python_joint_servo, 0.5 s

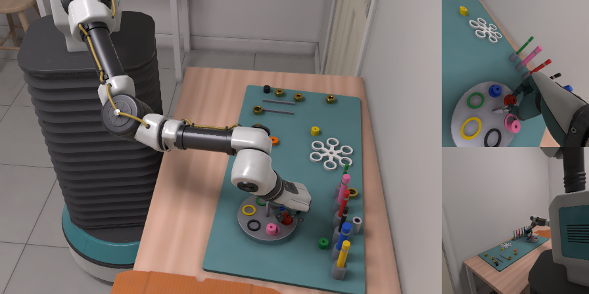R joints 26 57 65 72 -66 -35, 477 -618 50, 0 0 -100, 98 18 0, 9, tips 16 29 124, 15 63 125, 7 45 63, -10 43 56, -22 42 51. Torso joints 315. Base. Camera 257 -1328 970, 6 72 -69, 100 -8 0
arm.servo_j([0.449, 0.999, 1.126, 1.251, -1.153, -0.611])
arm.gripper.move(0.009)
arm.move_thumb(0.016, 0.029, 0.124)
arm.move_index(0.015, 0.063, 0.125)
arm.move_middle(0.007, 0.045, 0.063)
arm.move_ring(-0.010, 0.043, 0.056)
arm.move_little(-0.022, 0.042, 0.051)
torso.move(0.315)
base.move(0.000, 0.000, 0.000)

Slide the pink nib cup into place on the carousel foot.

arm.servo_j([0.541, 1.070, 0.984, 1.399, -1.288, -0.692])
arm.gripper.move(0.023)
arm.move_thumb(0.016, 0.020, 0.124)
arm.move_index(0.015, 0.073, 0.125)
arm.move_middle(0.006, 0.044, 0.072)
arm.move_ring(-0.010, 0.041, 0.063)
arm.move_little(-0.022, 0.039, 0.058)
